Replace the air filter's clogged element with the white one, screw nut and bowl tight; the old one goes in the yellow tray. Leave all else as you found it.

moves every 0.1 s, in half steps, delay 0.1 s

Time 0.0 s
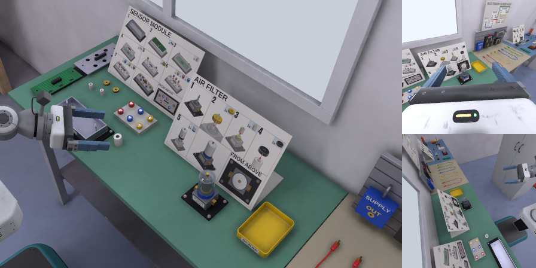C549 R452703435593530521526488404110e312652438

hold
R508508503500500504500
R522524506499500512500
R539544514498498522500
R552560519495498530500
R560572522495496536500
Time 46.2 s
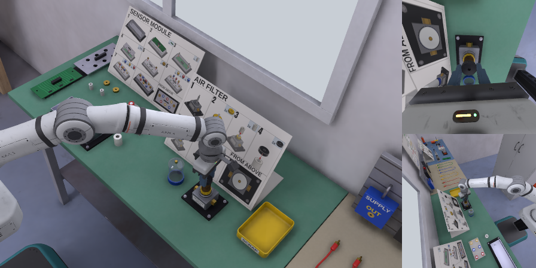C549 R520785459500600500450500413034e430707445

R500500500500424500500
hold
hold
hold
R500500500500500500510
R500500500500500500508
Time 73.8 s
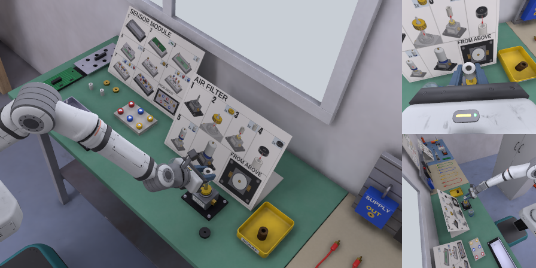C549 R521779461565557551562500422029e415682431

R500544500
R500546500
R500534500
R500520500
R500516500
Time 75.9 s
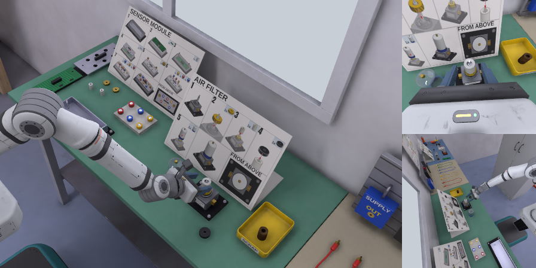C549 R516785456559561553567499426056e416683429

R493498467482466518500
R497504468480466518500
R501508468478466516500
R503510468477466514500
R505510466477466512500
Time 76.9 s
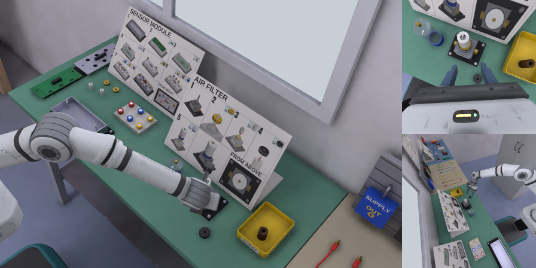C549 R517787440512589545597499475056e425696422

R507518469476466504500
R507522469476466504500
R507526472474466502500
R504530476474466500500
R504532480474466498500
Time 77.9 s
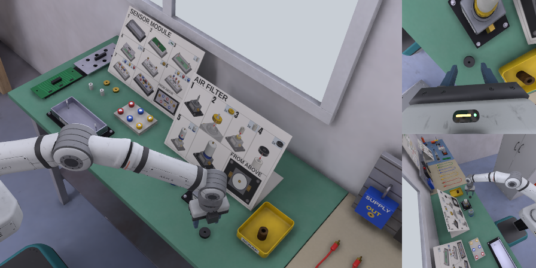C549 R520800429498600505595500533056e433712428

R500520498492490497500
R500510498496496498500
hold
hold
hold
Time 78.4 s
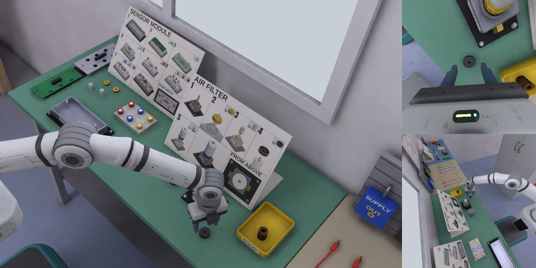C549 R520804428500600500592500539056e433712430

hold
R500522500500484500496
R500542498500468500500
R502556496500458500500
R502546496500460500500
R500528498500474500500
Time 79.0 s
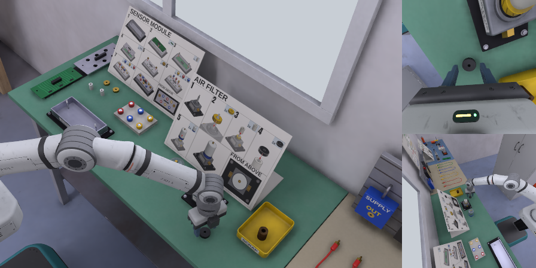C549 R520810428500600500584500555052e434716430

R500510500
hold
hold
R498500500500500500460
R500500500500500500460
R500500500500500500460
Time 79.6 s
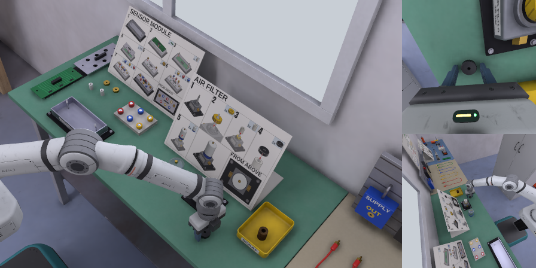C549 R520814427500600500577500564052e435718429

R500500500500500500460
R498500500500500500460
hold
hold
hold
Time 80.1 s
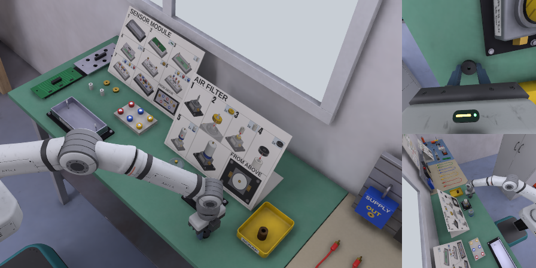C549 R520814427500600500577500564035e435718429

R500488500500496500500
R500466500500488500500
R500438500500476500500
R500412500500466500500
R500396504500460500500
R501388512502458500500
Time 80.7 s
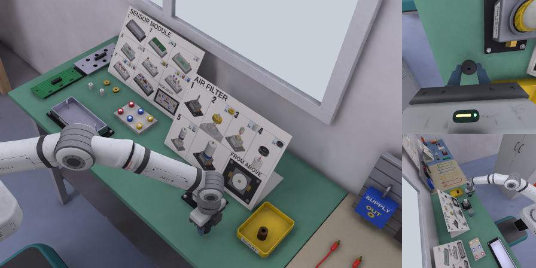C549 R520804427500600500567500575035e433712430

R501396532502458500500
R501410558500458500500
R500432582500458500500
R499454600500458500500
R500474604500458500500
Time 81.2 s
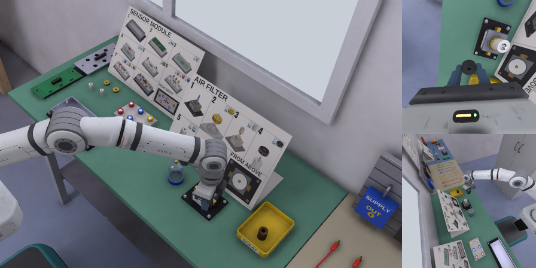C549 R520780438500600500536500593035e429703435

R501486600500458500500
R501502576500458500500
R500524544502458500500
R500530516502466500500
R500518504
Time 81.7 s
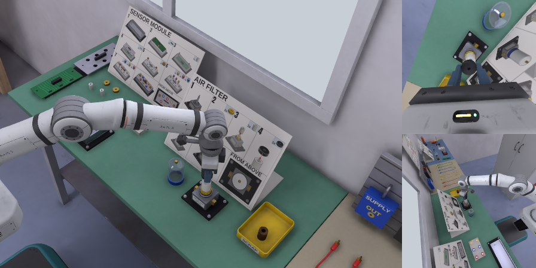C549 R520778459500600500500500600035e429705445

hold
hold
R500500498
hold
hold
R500506500
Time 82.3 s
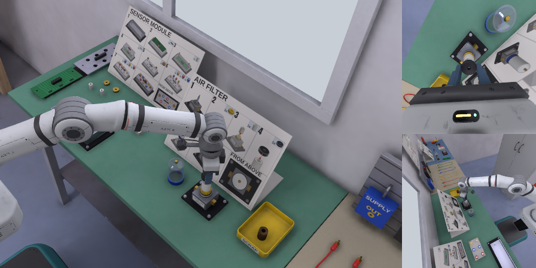C549 R520781459500600500492500600035e429705445

R500512500
R500518500
R500516500
R500516500
R500516500
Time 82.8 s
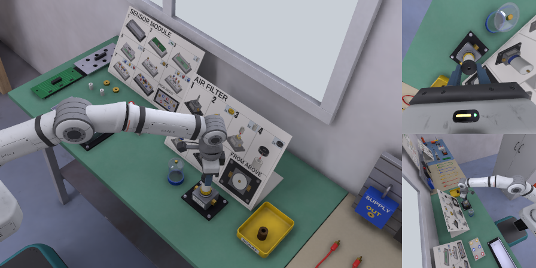C549 R520783459500600500492500600035e430706445

R500512500
R500504500500506500500
R500504500500544500500
R500504500500588500500
R500504500500614502500
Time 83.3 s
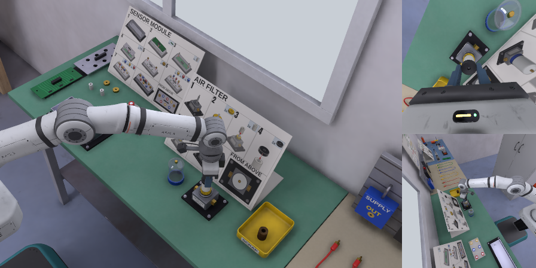C549 R520785459500600500502500600035e430707445

R500504502498618502500
R500504502498618502500
R500504502498620500500
R500504502498620500500
R500504504498620500500
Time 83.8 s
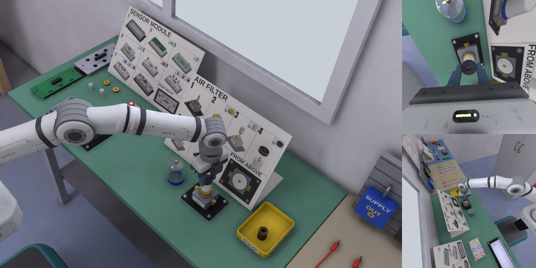C549 R520785459500600500585500553035e430707445

R500504504500620500500
R500504504500620502500
R502504504500618502500
R502504504500618500500
R502504504500620500500
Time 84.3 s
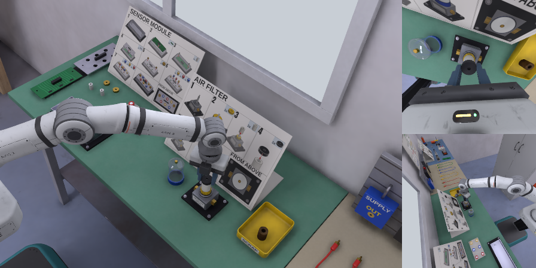C549 R520785459500600500590500456035e430707445

R502504502500612500500
R502504502500574500500
R504504502500532500500
hold
hold
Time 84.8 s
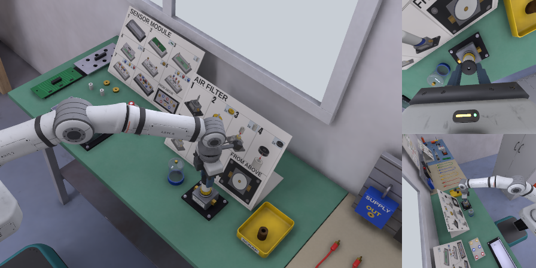C549 R520785459500600500537500407035e430707445

R504504502500500500510
R504504502500500500508
hold
hold
R498496498500494500500
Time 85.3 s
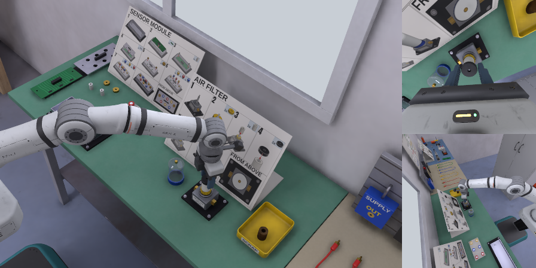C549 R520786459500600500537500407043e430708446

R500498500500454500500
R500500500500410500500
R500500500502384498500
R498498500502380498500
R500498498502380500500
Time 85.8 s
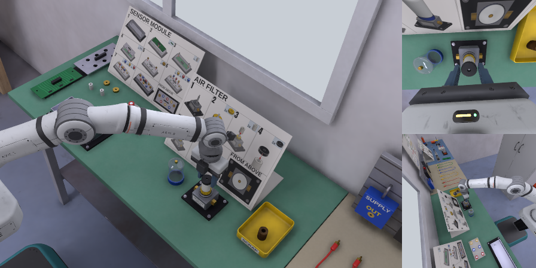C549 R520786459500600500583500444043e430707446

R500500500500380500500
R500500500500380500500
R498498500502380500500
R498498500502378500500
R500500500502378500500
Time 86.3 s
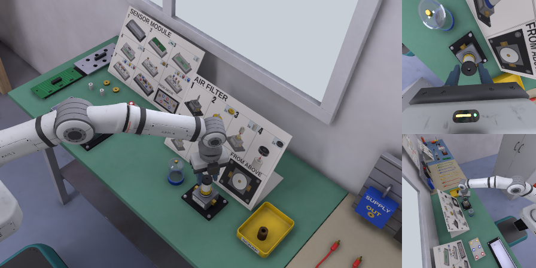C549 R520785459500600500590500543043e430707446

R500500500500380500500
R500498500500380500500
R500500500502380500500
R500500500502378500500
R500500500502378500500
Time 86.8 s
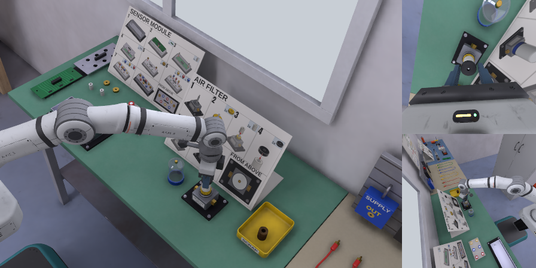C549 R520786459500600500509500600043e430707446

R500498500500378498500
R500498500500380498500
R500498500500380500500
R500498500502380500500
R500500500502380500500
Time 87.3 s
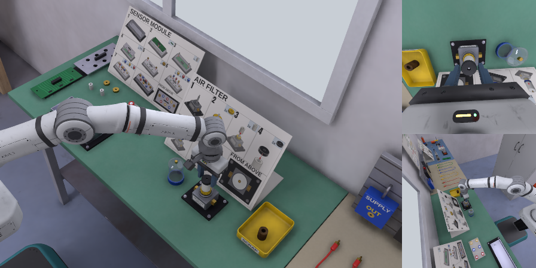C549 R520785459500600500418500558043e430707446

R498498498502380500500
R498498498500378500500
R500500500500378498500
R500500500502378498500
R500498500502380500500
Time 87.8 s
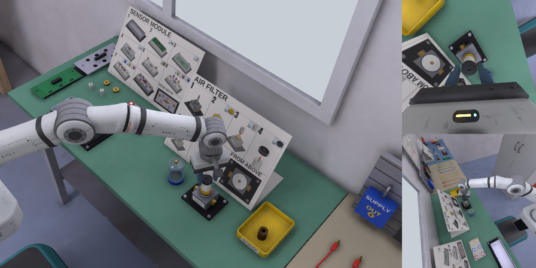C549 R520785459500600500409500458043e430707446

R500498500500380500500
R500500500500380500500
R498498500502386500500
R500500500502426500500
R500500500500468498500
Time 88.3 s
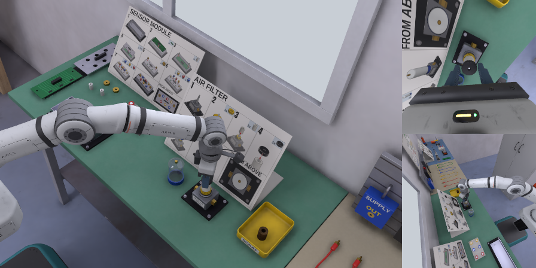C549 R520785459500600500486500401043e430707446

R500500500
R500498500500500500500
hold
hold
hold
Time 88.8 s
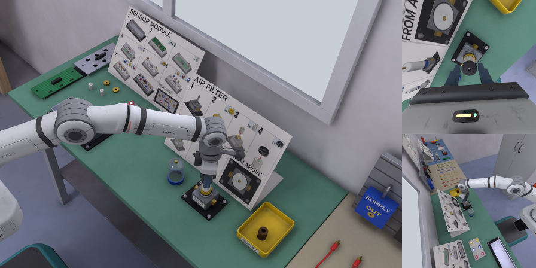C549 R520785459500600500492500400043e430707446

R498498500500500500460
R500500500500500500460
R500500500500500500460
R500500500500500500462
hold
hold
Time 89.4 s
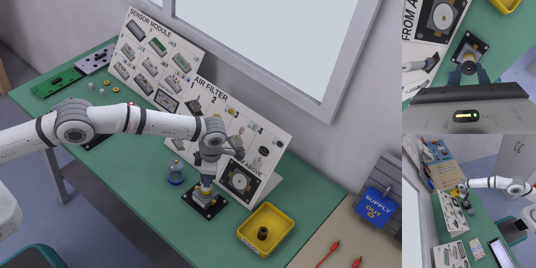C549 R520785459500600500492500400035e430707446

R500500500500524500500
R500500500500570500500
R500500500500606500500
R500500502498618500500
R500500502498620500500
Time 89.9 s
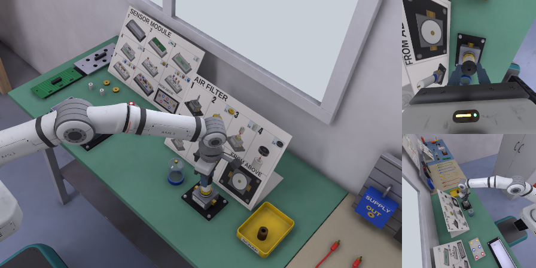C549 R520785459500600500445500417035e430707445

R500500502498620500500
R500500502498622502500
R500500502500622502500
R500500502500620502500
R500500502500620502500
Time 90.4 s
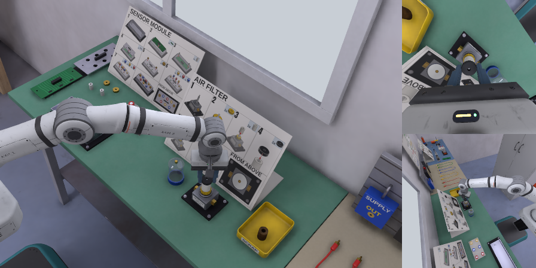C549 R520785459500600500400500505035e430707445

R500500502498620502500
R500500502498622502500
R500500502500620500500
R500500500500620500500
R500500500500620500500
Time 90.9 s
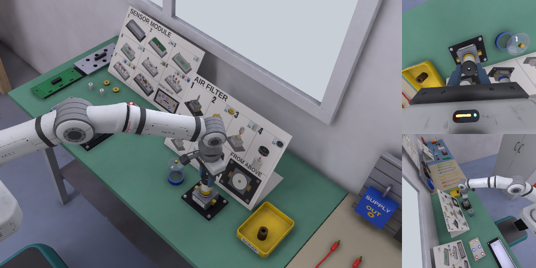C549 R520785459500600500454500589035e430707446

R500500500498622500500
R500500500498622500500
R500500500498622500500
R500500500498620502500
R500500500498620502500
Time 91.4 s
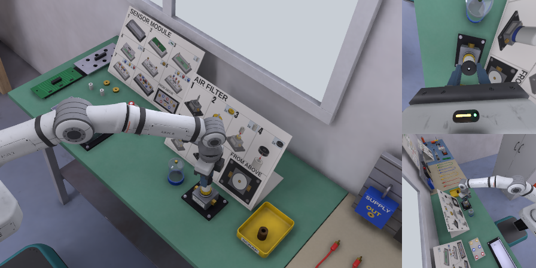C549 R520785459501600500553499585035e430706445

R500500498498620502500
R500500498498622502500
R498500498498622502500
R498500498498620502500
R498500498498620502500
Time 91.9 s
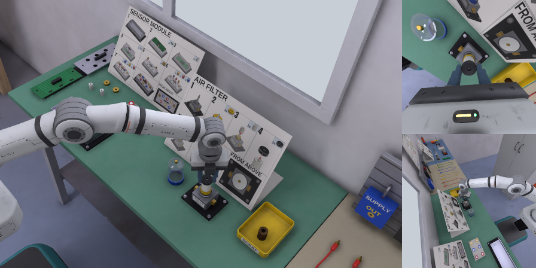C549 R520785459501600501600499497035e430706445

R498500498498620502500
R498500498498622502500
R498500498500622502500
R498500498500596502500
R498500498500552502500
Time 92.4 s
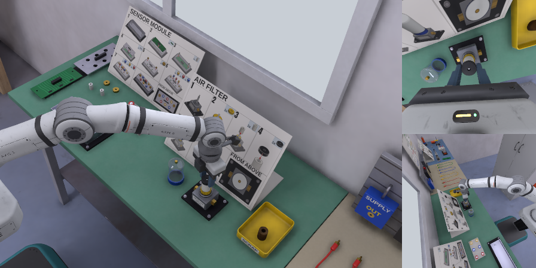C549 R520785459501600500548499412035e430706446

hold
hold
hold
R498500500500498502510
R498500500500498502507
R498500500
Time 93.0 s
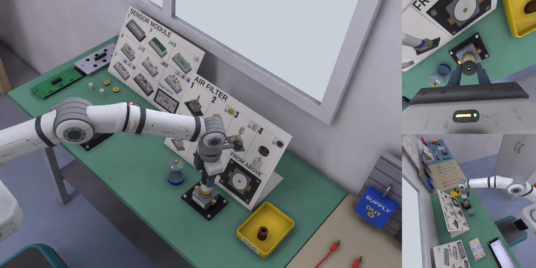C549 R520785459500600500536499407037e430707446

hold
R498500500500476500500
R500500500502432500500
R500500500502396500500
R500500500502380500500
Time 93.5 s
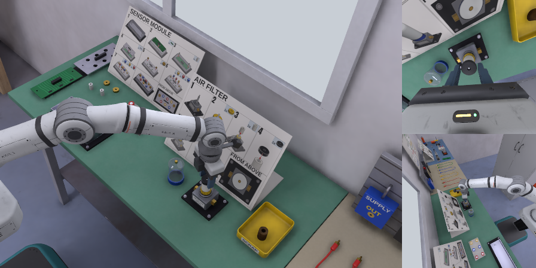C549 R520785459500600500554500416042e430707446

R500500500502378498500
R500498500502378498500
R500498498500380500500
R500500498500380500500
R500500500502380500500
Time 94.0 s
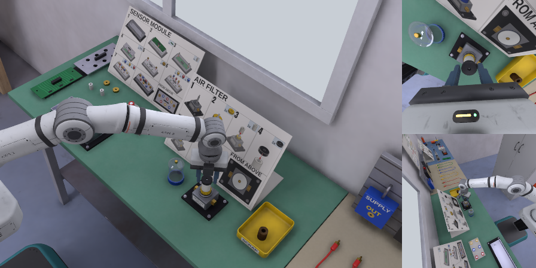C549 R520785459500600500600500503042e430707445

R498500500502380500500
R498498500502380500500
R500500500500378500500
R500500500500378500500
R500500500502378500500
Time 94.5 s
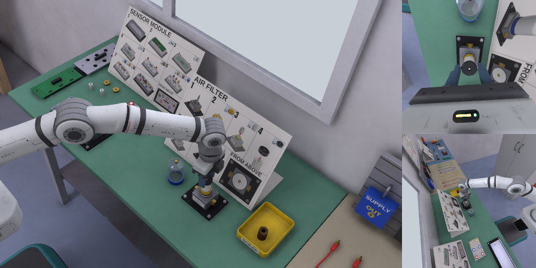C549 R520785459500600500548500588042e430707445

R500498500502380500500
R500498500502380498500
R500500500500380498500
R498500500500380500500
R500500500500378500500
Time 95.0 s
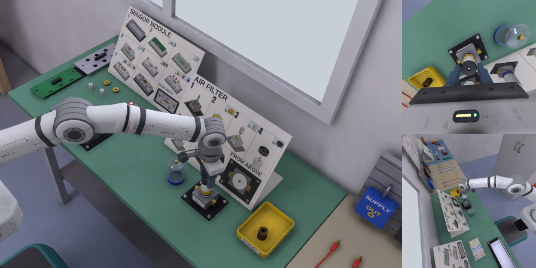C549 R520785459500600500448500586042e430706445

R500500500502378500500
R500498500502380500500
R498500500502380500500
R500500500500380500500
R500500500500378498500
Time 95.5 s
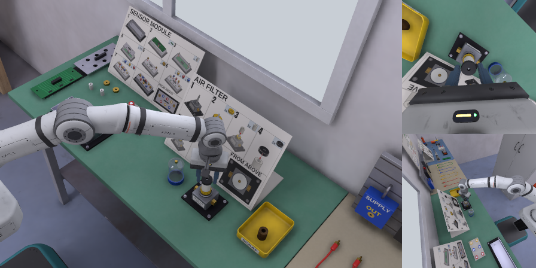C549 R520785459500600500400500499042e430707445

R500498500502378498500
R500500500502380500500
R500500498500380500500
R500500500500380500500
R498498500502404500500
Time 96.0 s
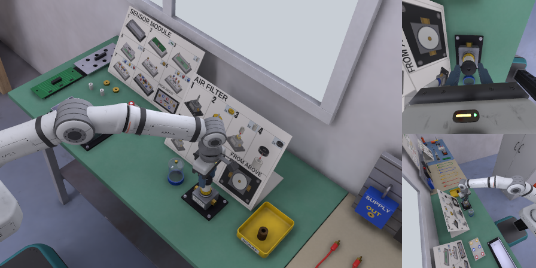C549 R520786459500600500450500413042e430707446

R500498500502448500500
hold
R500500500
hold
R500500500500500500460
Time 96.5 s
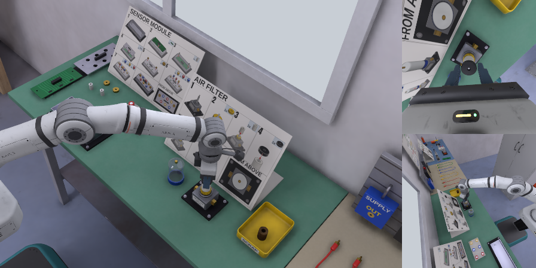C549 R520785459500600500492500400042e430707445

R500500500500500500460
R500500500500500500460
hold
hold
hold
R500500500500500500464
